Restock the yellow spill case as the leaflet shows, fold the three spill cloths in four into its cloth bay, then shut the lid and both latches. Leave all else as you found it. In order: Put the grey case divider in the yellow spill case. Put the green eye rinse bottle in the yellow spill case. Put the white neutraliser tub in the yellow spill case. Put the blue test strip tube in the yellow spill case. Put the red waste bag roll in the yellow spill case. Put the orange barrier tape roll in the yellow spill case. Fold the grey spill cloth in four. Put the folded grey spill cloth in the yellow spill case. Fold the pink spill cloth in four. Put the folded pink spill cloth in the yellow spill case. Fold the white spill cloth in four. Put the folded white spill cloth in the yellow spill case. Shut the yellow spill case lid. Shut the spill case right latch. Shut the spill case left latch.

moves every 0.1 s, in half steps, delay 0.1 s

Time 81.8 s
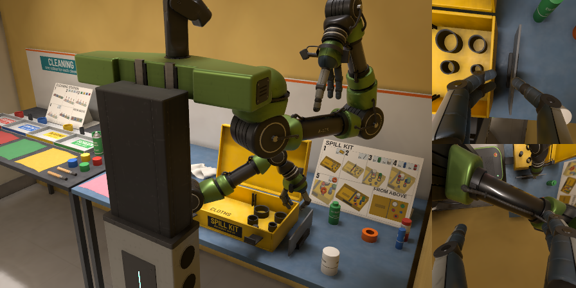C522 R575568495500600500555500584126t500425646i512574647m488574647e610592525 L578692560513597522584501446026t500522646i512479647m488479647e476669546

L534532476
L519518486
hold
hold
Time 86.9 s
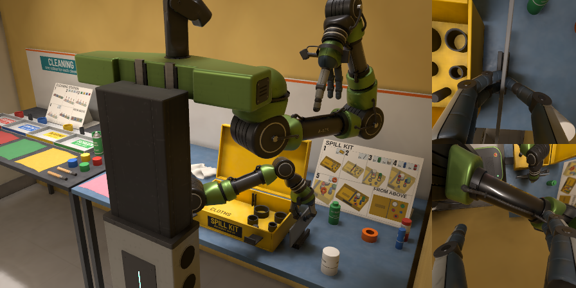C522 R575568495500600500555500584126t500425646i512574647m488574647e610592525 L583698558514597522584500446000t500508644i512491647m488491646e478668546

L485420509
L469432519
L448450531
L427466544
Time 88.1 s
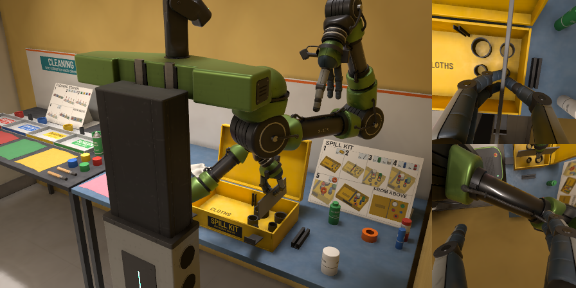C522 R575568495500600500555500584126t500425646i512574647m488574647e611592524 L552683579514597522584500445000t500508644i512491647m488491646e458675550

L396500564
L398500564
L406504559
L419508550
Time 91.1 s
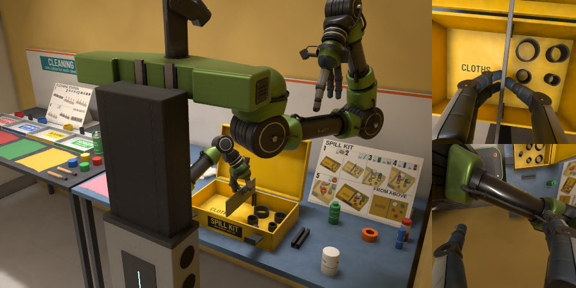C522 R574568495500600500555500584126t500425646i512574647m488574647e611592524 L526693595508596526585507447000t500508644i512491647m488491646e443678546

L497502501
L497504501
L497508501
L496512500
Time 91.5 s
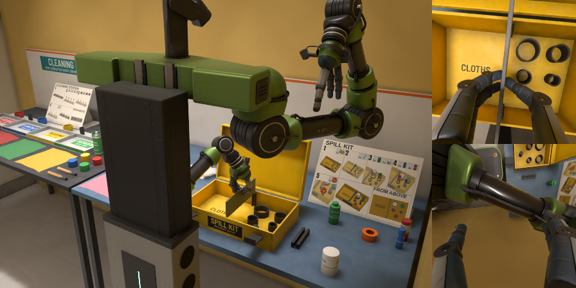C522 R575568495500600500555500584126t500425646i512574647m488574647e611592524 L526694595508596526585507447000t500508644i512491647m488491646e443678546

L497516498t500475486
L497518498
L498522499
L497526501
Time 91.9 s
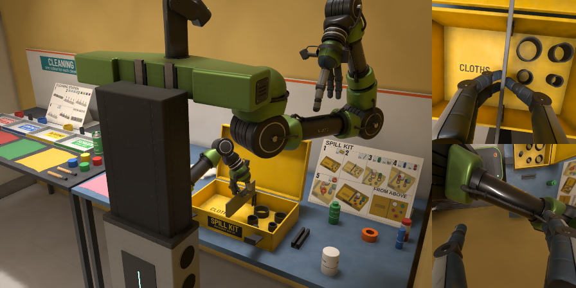C522 R574568495500600500555500584126t500425646i512574647m488574647e611592524 L526697595508596526585507447000t500508645i512491647m488491646e442678545

L497532501
L497534501
L497536498
L497536498
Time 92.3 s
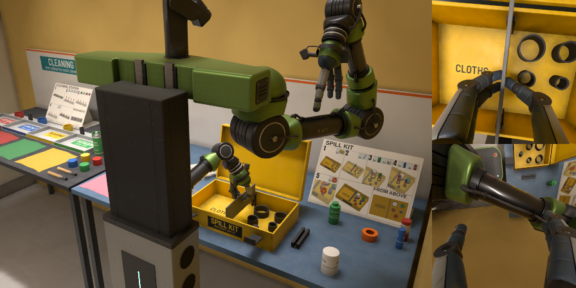C522 R575568496500600500555500584126t500425646i512574647m488574647e611592524 L526702595508596526585507447000t500508645i512491647m488491646e440678544

L497538498
L498536499
L498534499
L498530499
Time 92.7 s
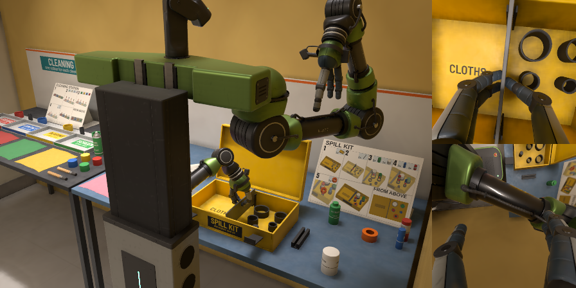C522 R574568495500600500555500584126t500425646i512574647m488574647e611592524 L526708595508596526585507447000t500508645i512491647m488491646e439678543

L497524501
L496518500
L497512501
L497508498
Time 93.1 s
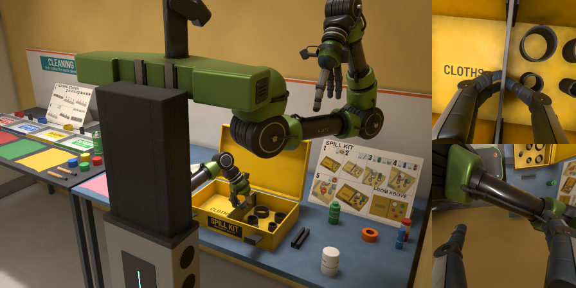C522 R574568495500600500555500584126t500425646i512574647m488574647e611592524 L526711595509596526585507447000t500508645i512491647m488491646e438678542

hold
L496508500
hold
L496508500
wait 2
L496512500
L496516500
hold
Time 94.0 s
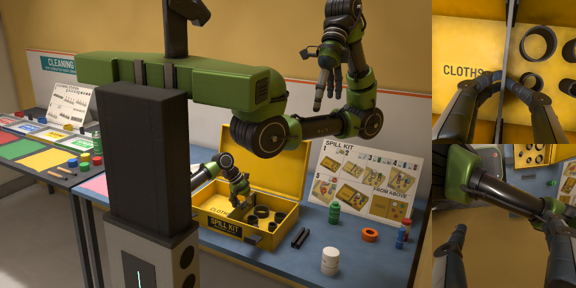C522 R574568495500600500555500584126t500425646i512574647m488574647e610592524 L526711595509596526585506447000t500508645i512491646m488491646e438678542

L496516500
hold
Lt500473483i500523488m500523488
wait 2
L496510500
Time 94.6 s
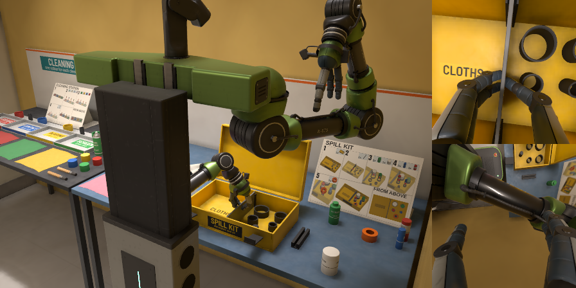C522 R574568495500600500555500584126t500425646i512574647m488574647e610592525 L526711595509596526585506447000t500507644i512491646m488491646e438678542

L496504500
L496498500
L496494500
L496492500
hold
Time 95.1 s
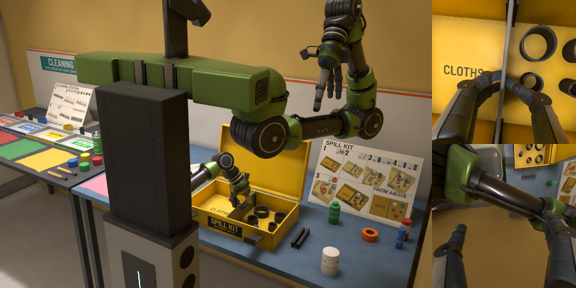C522 R575568496500600500555500584126t500425646i512574647m488574647e610592524 L526711595508596526585507447000t500507644i512491646m488491646e438678542

hold
hold
hold
hold
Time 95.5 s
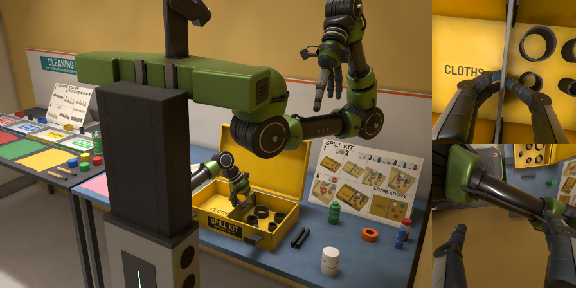C522 R575568495500600500555500584126t500425646i512574647m488574647e611592524 L526710595508596526585507447000t500507644i512491647m488491646e438678542

L497504501
L497508501
hold
L496506500
hold
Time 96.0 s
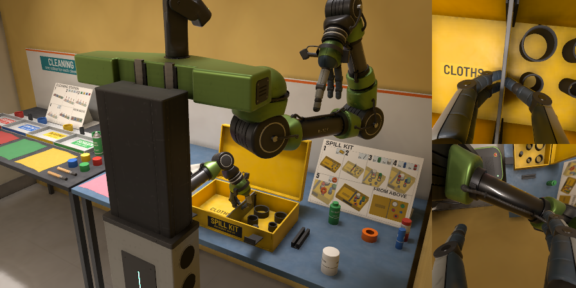C522 R575568495500600500555500584126t500425646i512574647m488574647e610592524 L526711595509596526585507447000t500507644i512491646m488491646e438678542

hold
Lt500479488i500518491m500518491
Lt500493497i500506498m500506498
Lt500501500i500499500m500499500
Lt500502500i500498500m500498500
Lt500503500i500497500m500497500
Lt500503500i500496500m500496500
Lt500512500i500490500m500490500
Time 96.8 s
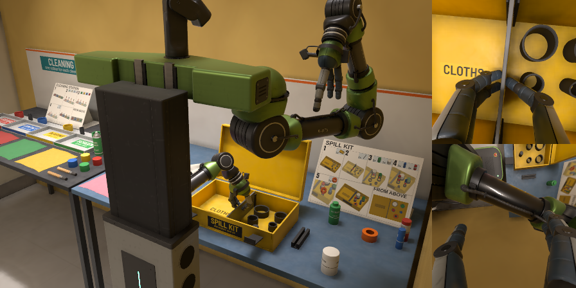C522 R575568496500600500555500584126t500425646i512574647m488574647e610592524 L526712595508596526585507447006t500511645i512488647m488489647e438678542

Lt500513501
Lt500509501
Lt500503501
hold
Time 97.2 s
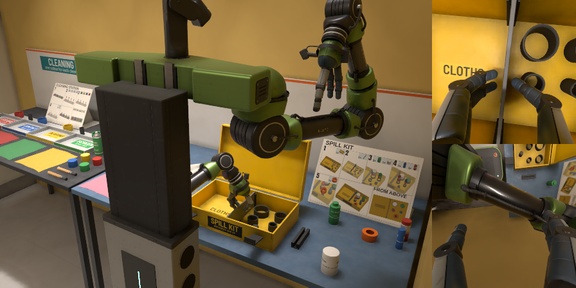C522 R574568495500600500555500584126t500425646i512574647m488574647e611592524 L526712595508596526585507447026t500523646i512479647m488480647e438678542

hold
L500488500
L497472501
L493444503498500499500
L486420508
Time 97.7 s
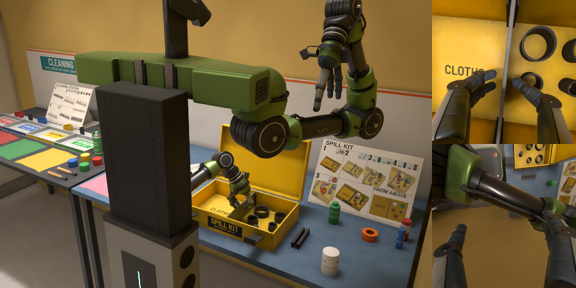C522 R574568495500600500555500584126t500425646i512574647m488574647e611592524 L526708595509596526585507447026t500523646i512479647m488479647e438678543

L469398516496500495500
L453388525496500495500
L438390542497500493500
L428402558500498496500
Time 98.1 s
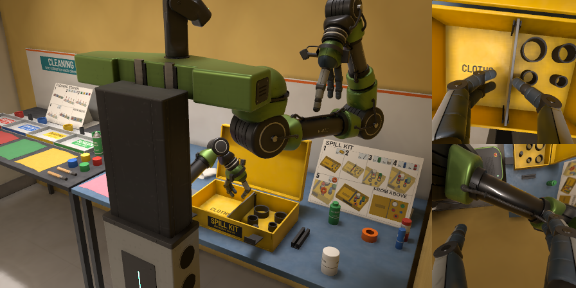C522 R575568495500600500555500584126t500425646i512574647m488574647e611592524 L521692599511596524585503447026t500523646i512479647m488479647e441678545

L425424581507494497500
L426444598512488500500
L430462614517482503500
L429472623519478507500
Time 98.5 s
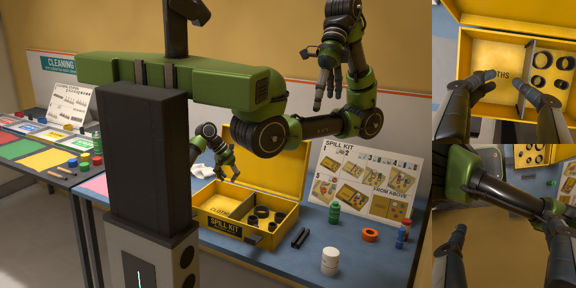C522 R574568496500600500555500584126t500425646i512574647m488574647e611592524 L510682612511595528587504451026t500523646i512479647m488479647e443677550

L427476627521476508500
L423478626522476509500
L415478624521476511500
L411478619521476511500
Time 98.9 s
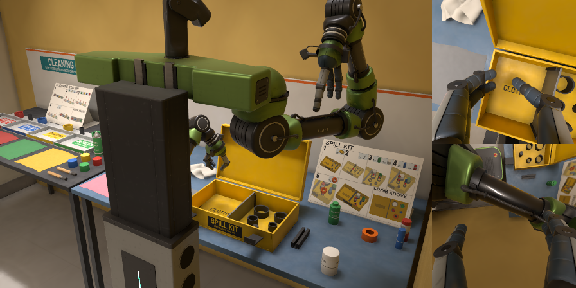C522 R574568496500600500555500584126t500425646i512574647m488574647e611592524 L498679632503592539592513463026t500522646i512479647m488479647e445676557

L405478613520478513500
L403476609522480514500
L404474603523488517500
L409474596525496520500
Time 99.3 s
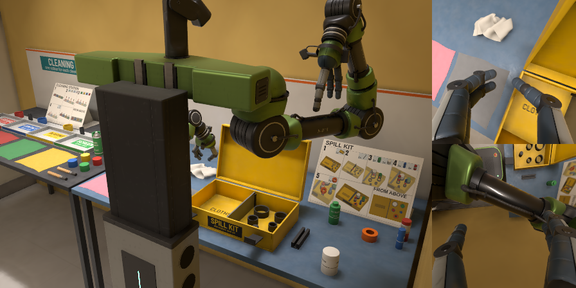C522 R574568496500600500555500584126t500425646i512574647m488574647e611592524 L484675650492587549594522475026t500522646i512479647m488479647e445675564

L418474588527506524500
L427474582530516528500
L435474577530522531500
L439472575529526533500
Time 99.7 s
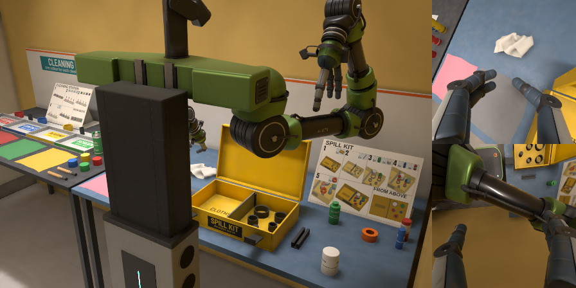C522 R574568496500600500555500584126t500425646i512574647m488574647e611592524 L472671664484577562589538474026t500522646i512479647m488479647e444674569

L441472571528528534500
L441472567527530536500
L442472563524532537500
L443472561521532537500
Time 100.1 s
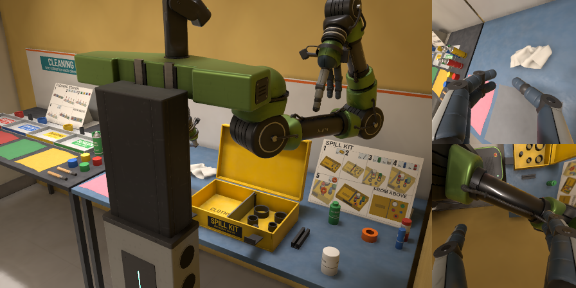C522 R574568496500600500555500584126t500425646i512574647m488574647e611592524 L463667675482564575575558468026t500522646i512479647m488479647e443672572

L443472556521532537500
L443474554519532538500
L443476549518532540500
L445476546515532540500
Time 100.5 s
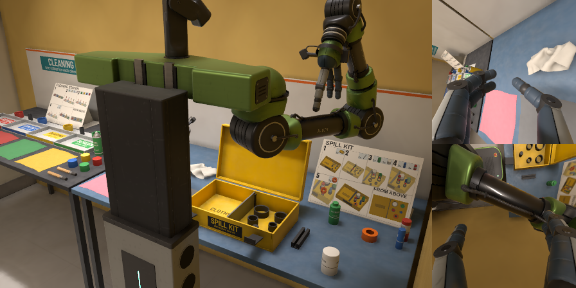C522 R574568496500600500555500584126t500425646i512574647m488574647e611592524 L454662684484552584556575464026t500522646i512479647m488479647e441671576

L446478541512532541500
L447480540510532540500
L449482536508532540500
L453486529506532539500
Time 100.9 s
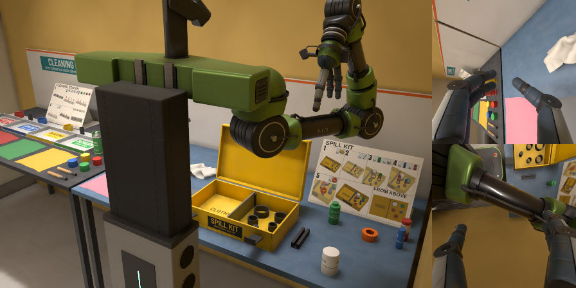C522 R574568496500600500555500584126t500425646i512574647m488574647e611592524 L446659691489544589532587461026t500522646i512479647m488479647e439670579

L467490519503524528500
hold
hold
hold
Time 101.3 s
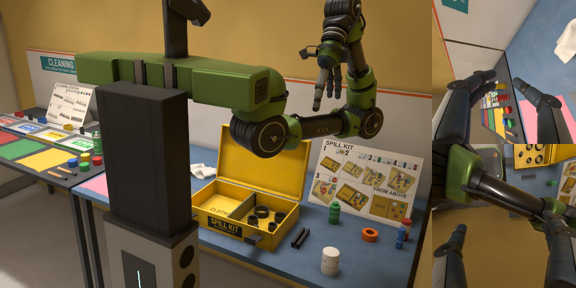C522 R574568496500600500555500584126t500425646i512574647m488574647e611592524 L442658694493542591517590460026t500522646i512479647m488479647e438669581

hold
hold
L496498502501510513500
L495496504502522523500
L499494502502534530500
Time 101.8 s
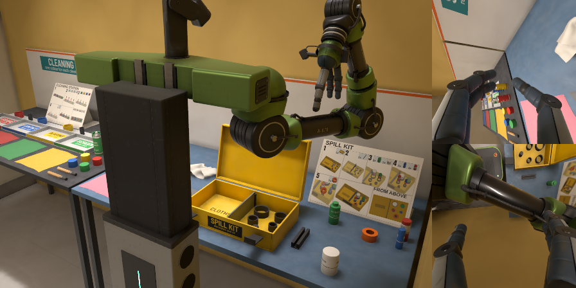C522 R574568496500600500555500584126t500425646i512574647m488574647e611592524 L442658694495541591511591460026t500522646i512479647m488479647e438669581

L509494496501538532500
L515496491500540533500
L522498488500540533500
L524500484499542535500
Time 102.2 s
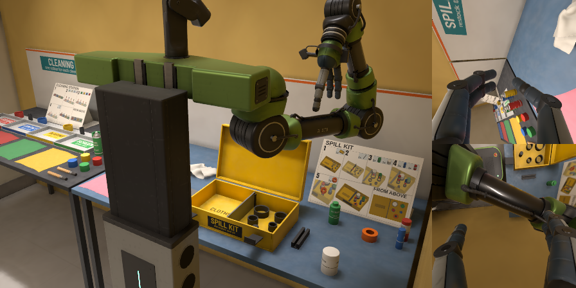C522 R574568496500600500555500584126t500425646i512574647m488574647e611592524 L444657694507541591486591461026t500522646i512479647m488479647e438669580

L525502483499542535500
L522504481498542534500
L520506480498540534500
L518508478496540533500
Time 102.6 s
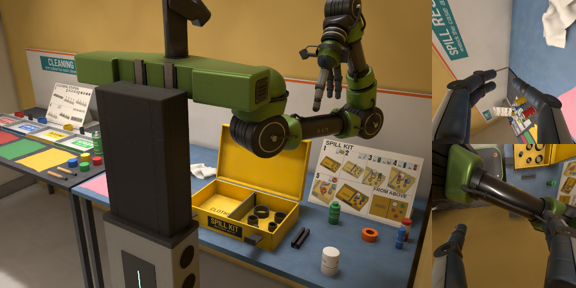C522 R574568496500600500555500584126t500425646i512574647m488574647e611592524 L448658691519544588461586466026t500522646i512479647m488479647e438670579

L518510476496540533500
L517510473496540533500
L515512472495540535500
L514512471493540533500
